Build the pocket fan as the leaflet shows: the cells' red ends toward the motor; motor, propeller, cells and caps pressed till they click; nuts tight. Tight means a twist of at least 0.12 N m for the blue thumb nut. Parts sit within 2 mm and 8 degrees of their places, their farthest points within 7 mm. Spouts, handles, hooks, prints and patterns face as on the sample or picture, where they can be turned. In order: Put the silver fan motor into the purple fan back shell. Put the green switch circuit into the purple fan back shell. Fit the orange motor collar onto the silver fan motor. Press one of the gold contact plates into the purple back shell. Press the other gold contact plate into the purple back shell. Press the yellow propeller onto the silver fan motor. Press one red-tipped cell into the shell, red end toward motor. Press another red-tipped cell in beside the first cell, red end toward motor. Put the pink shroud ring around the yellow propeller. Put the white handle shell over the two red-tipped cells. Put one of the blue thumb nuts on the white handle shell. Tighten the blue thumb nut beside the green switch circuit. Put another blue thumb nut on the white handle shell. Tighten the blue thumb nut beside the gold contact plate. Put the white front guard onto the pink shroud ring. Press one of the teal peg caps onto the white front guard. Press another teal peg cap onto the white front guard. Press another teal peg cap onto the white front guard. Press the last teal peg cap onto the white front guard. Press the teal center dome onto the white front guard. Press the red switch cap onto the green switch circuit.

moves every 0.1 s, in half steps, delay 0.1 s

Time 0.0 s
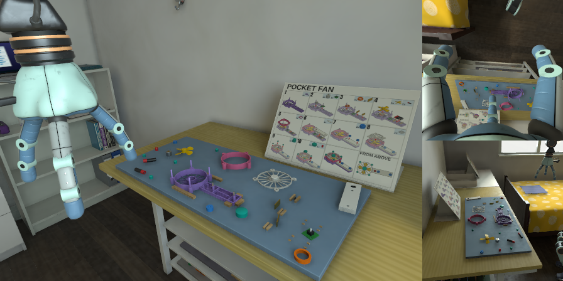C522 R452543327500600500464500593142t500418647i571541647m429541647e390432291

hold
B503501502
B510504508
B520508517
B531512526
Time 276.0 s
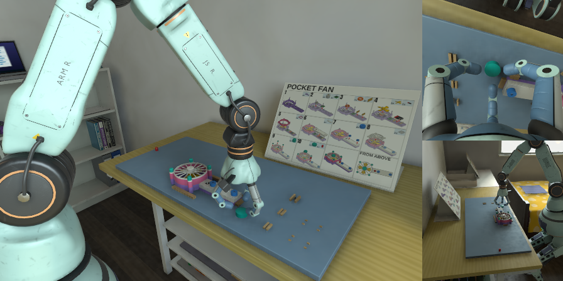C522 R513603385500600500448500585042t500470633i525515632m475515632e461474371

R500510500
R500508500
hold
hold
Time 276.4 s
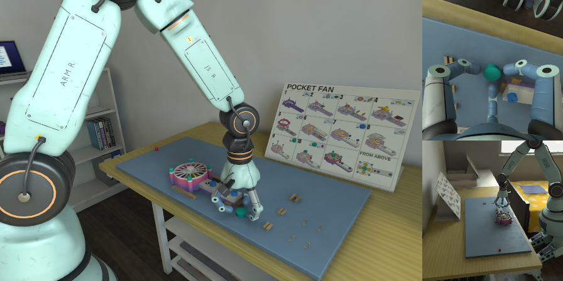C522 R513607385500600500448500585042t500470633i525515632m475515632e463475371

hold
Rt500502499i496497500m504497500
hold
Rt500507500
Rt500505500i496498500m504498500
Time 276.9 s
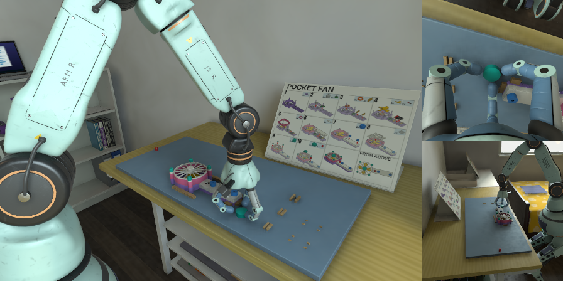C522 R513607385500600500448500585036t500472632i522512632m478513632e463475372

Rt500504500i496498500m504498500
Rt500503500i496498500m504498500
Rt500503500i496498500m504498500
Rt500501500i496498500m501499500
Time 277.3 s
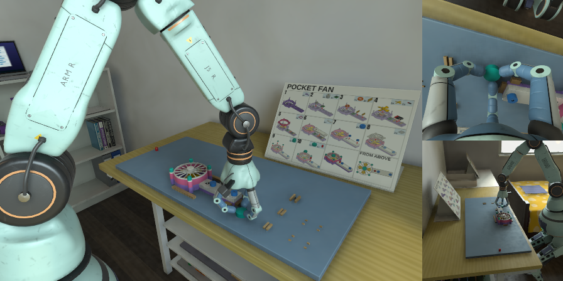C522 R513607385500600500448500585026t500478633i518510632m482511632e463475372

Rt500499500i499500500
Rt500502499i497498498m503498498
Rt500503498i496498497m505497497
Rt500504498i495497497
hold
Rm506497497
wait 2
R496476505m506496497
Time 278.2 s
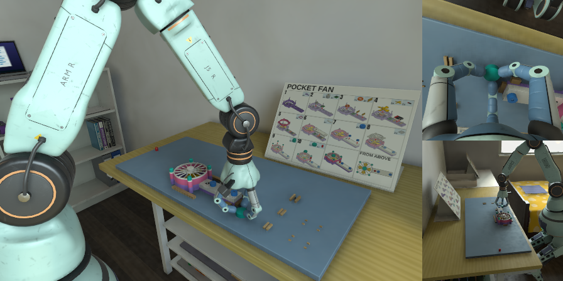C522 R513607385500600500448500585025t500478632i517510632m482510632e463475372

R490452515
R467446544t500504498
R443454571i494497497
R430466588
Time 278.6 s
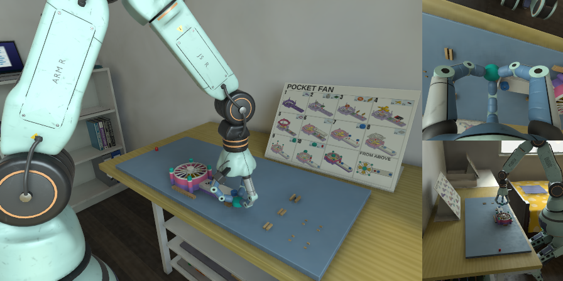C522 R511600388500600500448500585025t500478633i517510632m482510633e456471370

R425478595
R423484596
R423486596
R426490592
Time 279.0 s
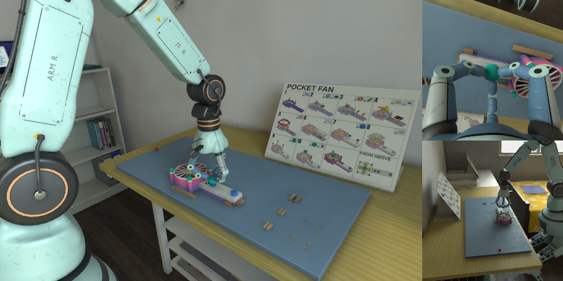C522 R494593410501600499448501585025t500478633i517510633m482510633e447468372

R434492583
R450496562
R469502538
R484508520
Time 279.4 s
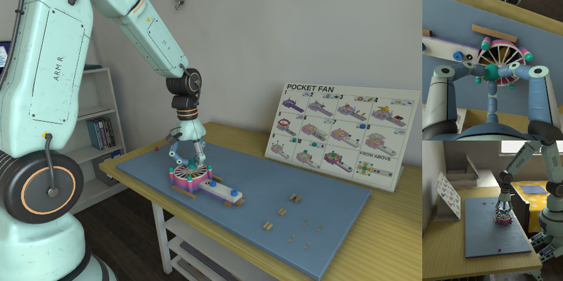C522 R480591427501600499448501585025t500478633i517510633m482510633e444469376

R494510510
R499508503
hold
hold
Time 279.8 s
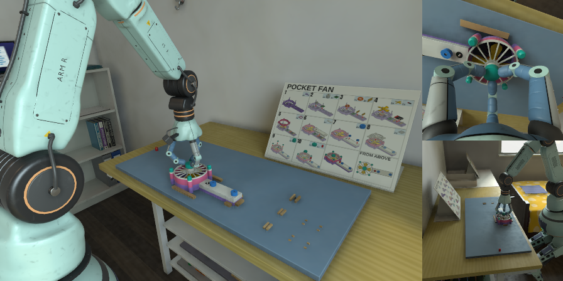C522 R478593430500600500448501585025t500478633i517510633m482510633e444470378

hold
hold
R500502500503500501500
R500502500504500503500
R500504500
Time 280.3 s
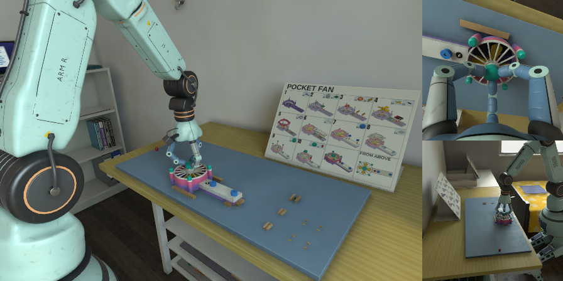C522 R478593430500600500448500585025t500478633i517510633m482510633e444470378

R500506500
R500506500
R500506500
R500508500
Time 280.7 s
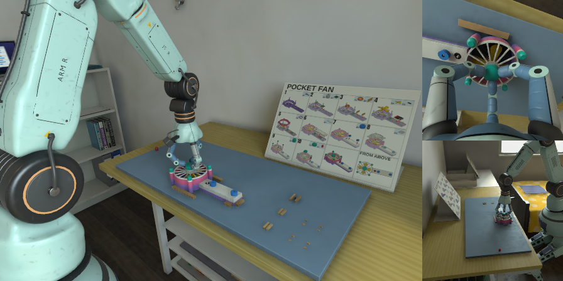C522 R478594430499600501448498585025t500478633i517510633m482510633e445470378

R500506500
R500504500
hold
hold
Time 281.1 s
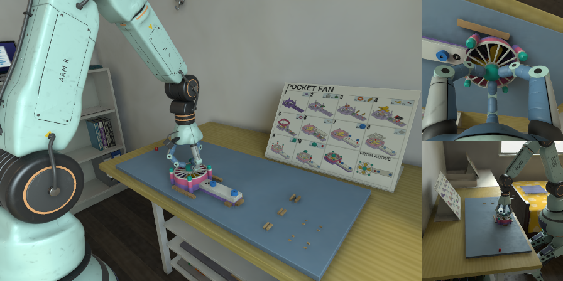C522 R478595430499600501448498585025t500478633i517510633m482510633e445470379

hold
R500504500t500509495i489493493m513493491
R500510500t500515490i481489485m521489483
R500516500t500519487i476486478m525486477
R500522500
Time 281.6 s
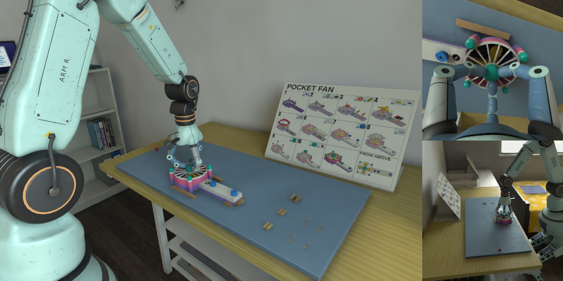C522 R478596430499600502448498585025t500478632i517510632m483510632e446470379

R500528500t500519488m525485479
R499534498
Ri475486480
hold
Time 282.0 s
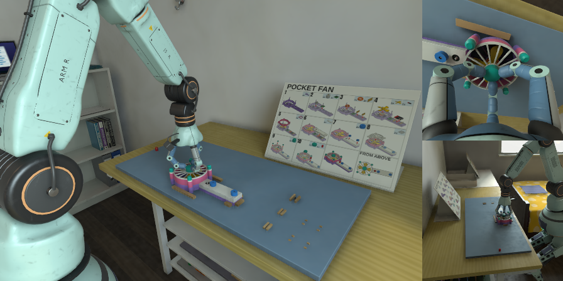C522 R478596430500600502448498585026t500478631i517510631m482511631e446471380

R500520500
R500508500
R500504500
R500500500
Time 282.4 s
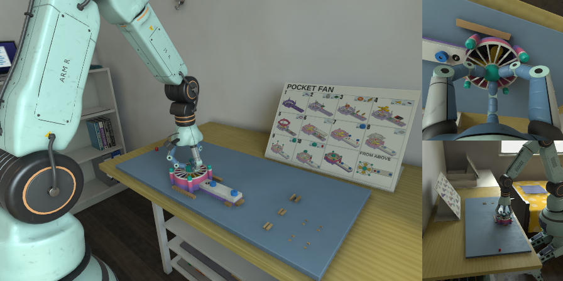C522 R478596430499600501448498585025t500478632i517510632m483511632e446471379

hold
Rt500519487i475486478m525485478
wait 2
Rt500510494i486492490m514491490
R500500500t500499500i499500500m501500500
Rt500498500i502501500m498501500
Rt500496500i504502500m496502500
Rt500493500i508505500m492504500
Rt500495500i506504500m494503500
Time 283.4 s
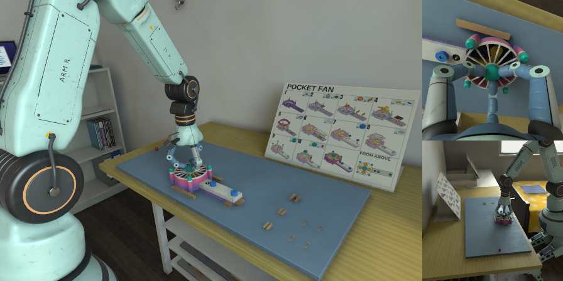C522 R478596430499600501448498585028t500477632i518511633m481511633e446471379

hold
hold
hold
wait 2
R500484500
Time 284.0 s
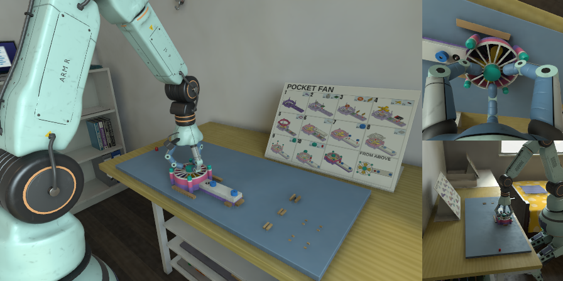C522 R478596430499600501448498585041t500471632i524514633m476514633e446471379

R500470500
R499466498
R500472500
R501484502
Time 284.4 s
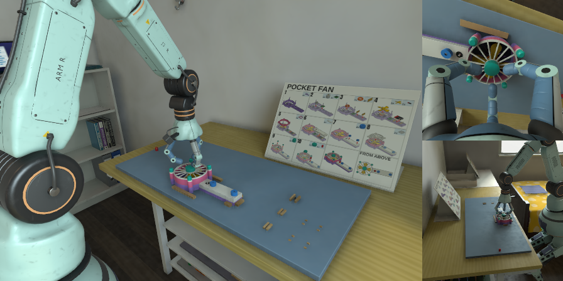C522 R478591430499600502448498585041t500471632i524514633m476514633e444469376

R500496500
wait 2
Rt500500501
Rt500494506i506503506m495503506
Rt500481513i520511514m480511514
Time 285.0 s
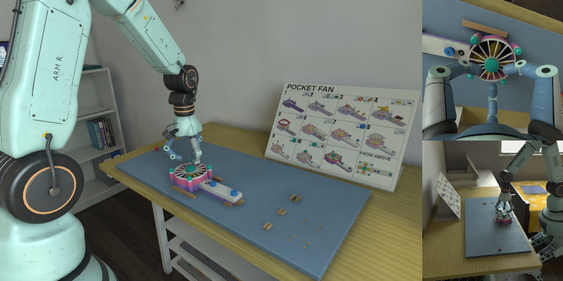C522 R478589430499600501448498585041t500471632i524514633m476514633e443468375

Rt500459515i532518515m468518515
Rt500457508i536521508m464521508
hold
Rt500484498i517509498m483510498
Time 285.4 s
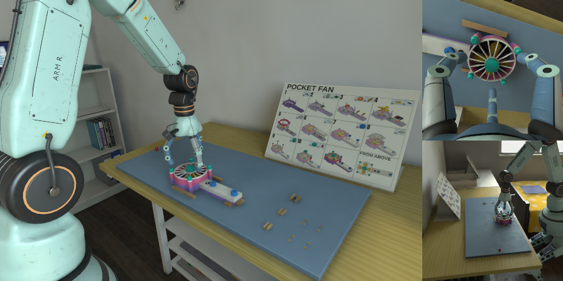C522 R478589430499600501448498585097t500442649i549528648m451528648e443468375

hold
Rt500497499i504502499m496502499
R497498504t500505500i495498500m505497500
R492488514t500513500i490494500m510494500
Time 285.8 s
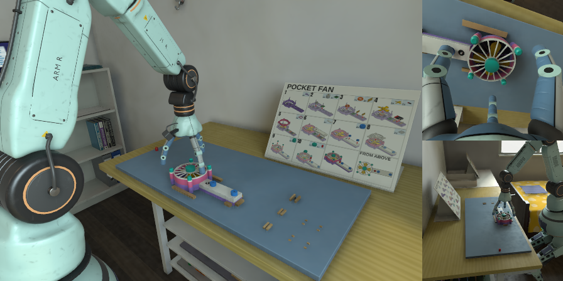C522 R478589430499600501448498585142t500418647i571540647m429541647e443468375

R483480528t500513499i491495499m509495499
R469488547500502500500t500509499i492495499m508495499
R458500565t500505499i491495499m509495499
R454510574500504500500t500504500i490494500m510494500
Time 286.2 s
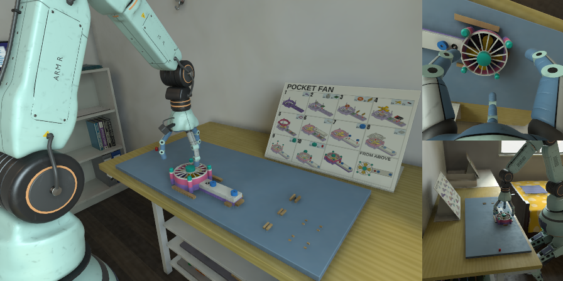C522 R475586434499600501448499585123t500431647i561535647m439535647e442469377

R456512573500506500500t500505500i489494500m510494500
R455512571500506500500t500506500i489494500m511494500
R453512572501506502500t500508500i489494500m510494500
R454512574501506502500t500508500i489494500m510494500
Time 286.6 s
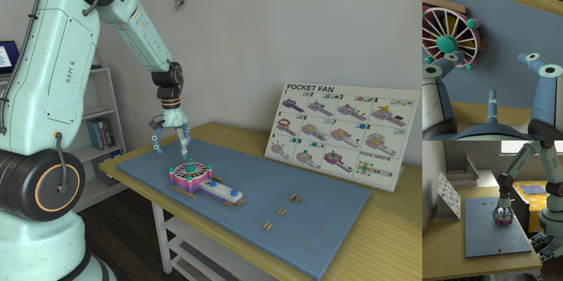C522 R464588452500600500452500588098t500438646i547527646m452528647e442473387

R456510573500506500500t500509500i489494500m510494500
R455510571500506500500t500509500i490494500m510494500
R453512572502506499500t500509500i490494500m510494500
R455512571503506501500t500512500i490494500m510494500
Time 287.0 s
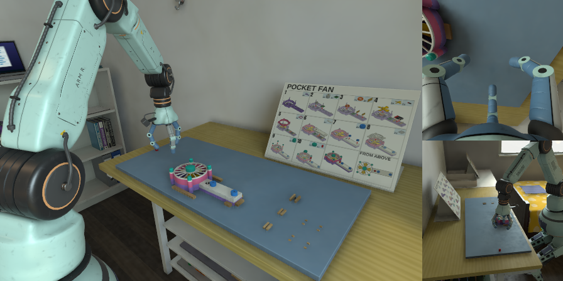C522 R455590468500600500456500590072t500449646i535520647m464521647e441479398

R456512573501506502500t500512500i490494500m510494500
R454512574500506500500t500512500i490494500m510494500
R453512572500506500500t500512500i496497500m505498500
R456514568t500512500i495497500m505497500
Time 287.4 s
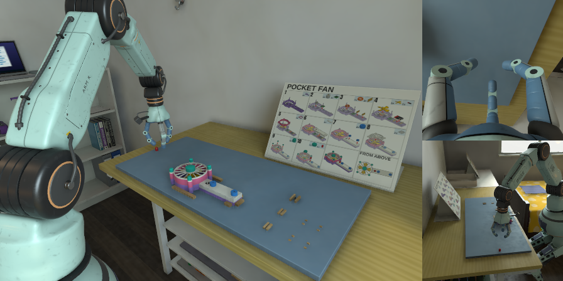C522 R445593484500600500460500592045t500463647i523513647m476514647e438488410

R460514564503504501500t500511500
R470514549t500504498i491495497m509495497
R481512531500502500500t500504500i499500500m502499500
R491510517t500505498i493496497m507496497
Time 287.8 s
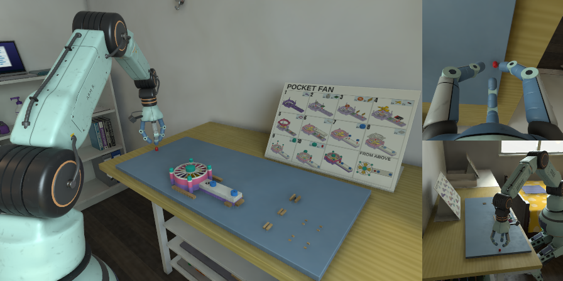C522 R437596498500600500463500593028t500476646i518510646m481511646e434497419

R497510506t500513496i487493493m513492493
R501508502t500501500i499500500m501499500
Rt500496502i507504503m493504503
R500500500
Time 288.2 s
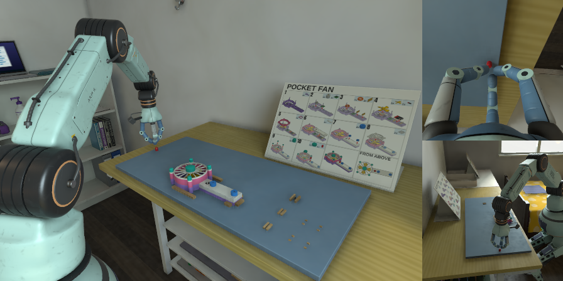C522 R435598500500600500464500593008t500484643i509505642m491505642e433500422

hold
hold
hold
R504514500
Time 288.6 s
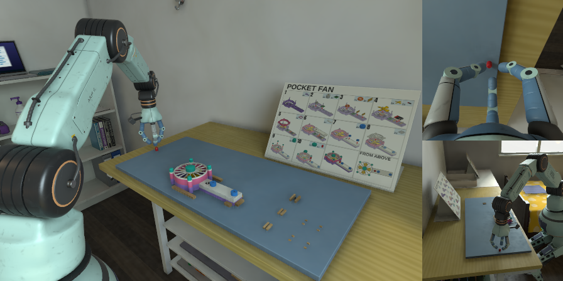C522 R435598500500600500464500593027t500478646i518510646m481511646e433500422

R507526501
R505526502
R501518502
R500514500
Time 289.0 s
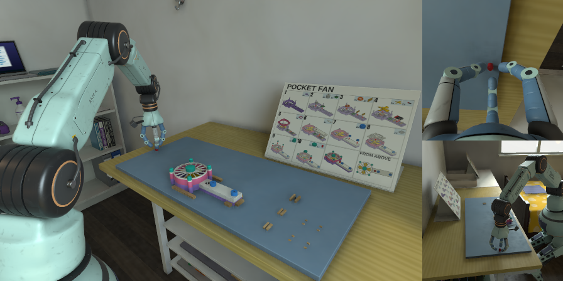C522 R436602500500600500464500593027t500478646i518511646m481511646e433502423

R500510500
hold
hold
R500500500
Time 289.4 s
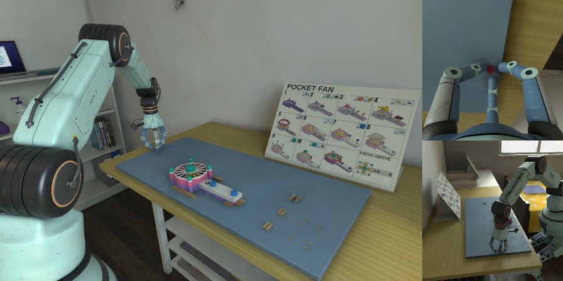C522 R436604500500600500464500593027t500478646i518511646m481511646e434503423

hold
Rt500504501i497498501m503499501
hold
Rt500504500
Ri497499500m502498500
Ri497499500m502498500
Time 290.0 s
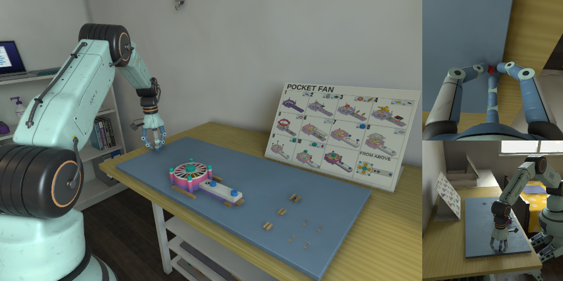C522 R436604500500600500464500593020t500482647i516509647m484510647e434503423

Ri497499500m502498500
Ri498498500m503499500
Ri498498500m503499500
Ri498498500m503499500
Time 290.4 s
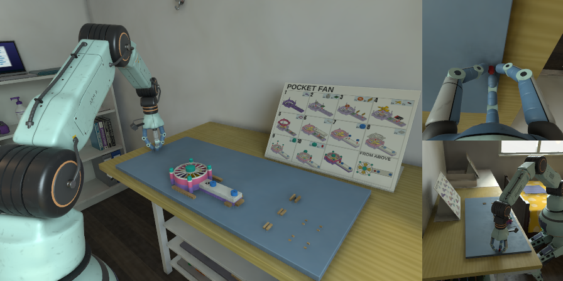C522 R436604500500600500464500593016t500483647i513508647m486508647e434503423

Ri497499500m502498500
Ri497498500m502498500
Ri497498499m503498500
Ri497498499m503498500
